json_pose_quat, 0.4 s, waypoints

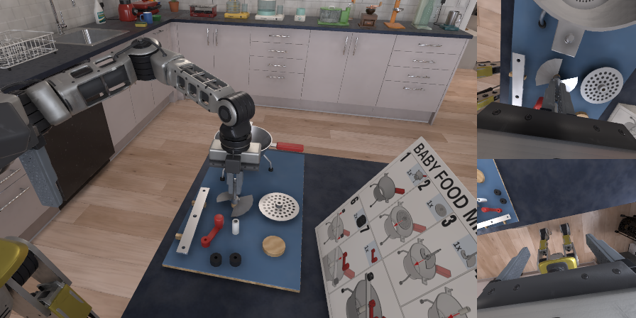R 331 -80 1222, 0 0 -100, 0 -100 0, 110. L 472 320 977, 0 0 -100, 100 5 0, 7. Base. Camera 574 -219 1438, -14 81 -57, 98 18 2
{"right": {"position": [0.331, -0.080, 1.222], "rotation": [0.001, -1.000, 0.000, 0.000], "gripper": 0.110}, "left": {"position": [0.472, 0.320, 0.977], "rotation": [0.000, 0.691, 0.723, -0.001], "gripper": 0.007}, "base": [0.000, 0.000, 0.000]}

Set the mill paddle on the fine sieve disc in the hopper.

{"right": {"position": [0.332, -0.080, 1.222]}, "left": {"position": [0.472, 0.320, 0.990], "gripper": 0.000}}
